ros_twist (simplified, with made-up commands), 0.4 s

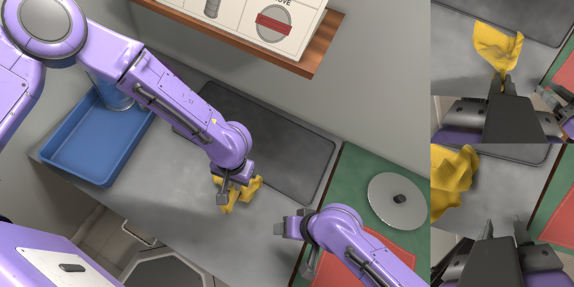R 418 -210 102, 0 20 -98, 43 -88 -18, 45. L 438 -30 146, 3 -18 -98, 15 -97 18, 10. Base. Camera 219 -79 798, 40 22 -89, 55 -84 4

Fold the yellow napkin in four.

right_twist: {linear: {x: 0.000, y: 0.000, z: 0.000}, angular: {x: 0.00, y: 0.00, z: 0.00}}
right_gripper: {position: 0.045}
left_twist: {linear: {x: -0.057, y: 0.046, z: -0.027}, angular: {x: -0.17, y: -0.03, z: 0.00}}
left_gripper: {position: 0.007}
cmd_vel: {linear: {x: 0.000, y: 0.000}, angular: {z: 0.000}}
